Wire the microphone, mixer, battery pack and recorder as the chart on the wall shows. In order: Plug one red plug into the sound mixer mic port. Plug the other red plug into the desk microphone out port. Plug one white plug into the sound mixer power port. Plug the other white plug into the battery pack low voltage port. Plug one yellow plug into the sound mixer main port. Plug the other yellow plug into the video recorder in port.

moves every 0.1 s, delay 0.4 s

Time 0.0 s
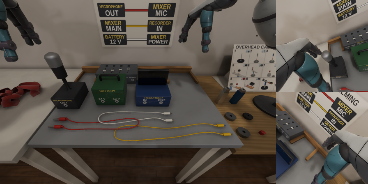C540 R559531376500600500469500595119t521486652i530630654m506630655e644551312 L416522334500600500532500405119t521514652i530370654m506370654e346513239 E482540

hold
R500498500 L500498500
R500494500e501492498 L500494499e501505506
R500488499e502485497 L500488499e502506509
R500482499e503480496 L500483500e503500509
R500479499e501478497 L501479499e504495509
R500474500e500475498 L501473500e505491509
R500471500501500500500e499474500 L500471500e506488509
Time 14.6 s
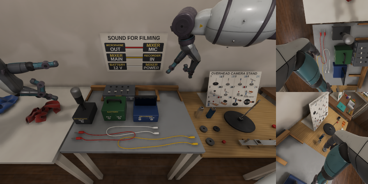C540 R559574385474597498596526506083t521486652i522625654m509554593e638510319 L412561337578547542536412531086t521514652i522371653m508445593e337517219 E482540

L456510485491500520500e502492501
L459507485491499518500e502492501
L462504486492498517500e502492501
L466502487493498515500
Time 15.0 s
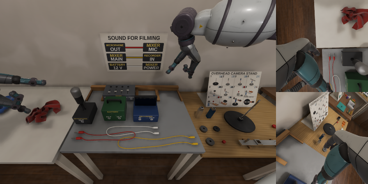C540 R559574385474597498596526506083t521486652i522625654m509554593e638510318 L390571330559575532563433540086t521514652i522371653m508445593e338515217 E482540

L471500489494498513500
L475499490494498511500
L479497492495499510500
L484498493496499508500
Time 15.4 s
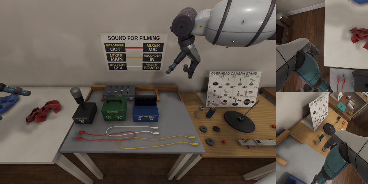C540 R559574385474597499596526506083t521486652i522625654m509554593e638510319 L372575323539589523575455548086t521514652i522371653m508445593e338513217 E482540

L488499494497499506500
L491499496498499504500e502495502
L495499498499499503500
hold
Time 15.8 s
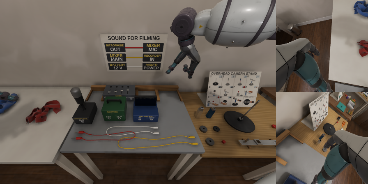C540 R559574385474597498596526506083t521486652i522625654m509554593e638510319 L362574318526595516580469552086t521514652i522371653m508445593e338512216 E482540

hold
hold
L500500500
hold
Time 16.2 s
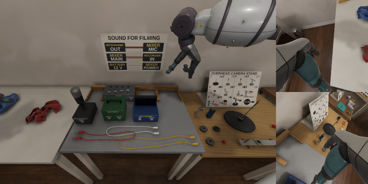C540 R559573385474597498596526506083t521486652i522625654m509554593e638510318 L360574317521597515580474554086t521514652i522371653m508445593e339511216 E482540

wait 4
Rt500501500i499498500 L508501507499501501500t500499500i500508502
Rt500504501i499495500 L518503514498502501500t500496501i500512502
Rt500508501i500493500 L529505522497503502500t500492501i500514501
Rt500510501i500494499 L535506527497504503500t500490501i500512500e513485543
Rt500511500i500494498 L540506531497505503500t500489500i500510500e518483550
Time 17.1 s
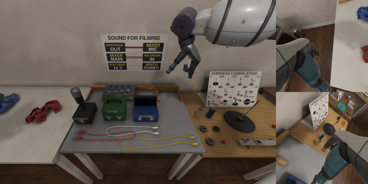C540 R559574385474597498596526506083t521486652i522625654m509554593e638510318 L360574317521597515580474554086t521514652i522371653m508445593e339511216 E482540

Rt500511500i500494499 L542506533496505503500t500490500i500510499e522483554
Rt500511500i500492500 L544508533496506503500t500489500i500511494e525487556
Rt500511500i500490496 L544506535497506504500t499489500i501511488
Rt500510497i501489490 L543508534497505504500t500490497i502510484
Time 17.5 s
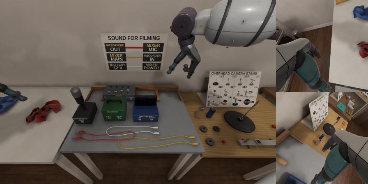C540 R559574385474597498596526506068t522496653i522614655m509554593e638510319 L372576327518598510584479551067t522504653i522388654m508445593e344504235 E482540

Rt501510491i502490486 L543509535496505504500t501490491i503509487
Rt502511484i503491485 L543509535496506504500t502489484i502509493e538492552
Rt502509483i502491490 L542510535496506505500t502490483i501509497e548481551
Rt501507488i501491495 L541510536496506505500t501491488i501506499e552484550
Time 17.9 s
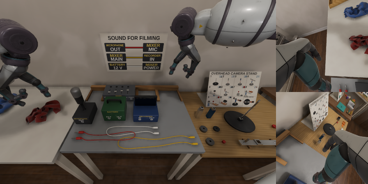C540 R559574385474597498596526506049t522509653i522603653m509554593e638510319 L390579341513599502589487545047t521491653i522403645m508445593e356500259 E482540

Rt500507495i501490499 L542511537496506506500t501492495i501505500
Rt500509499i501495500 L540515536496506506500t500491498i500505500
Rt500509500i501495500 L539515537496506506500t500493500i500504500
Ri500497500 L538517537496507506500t500497500
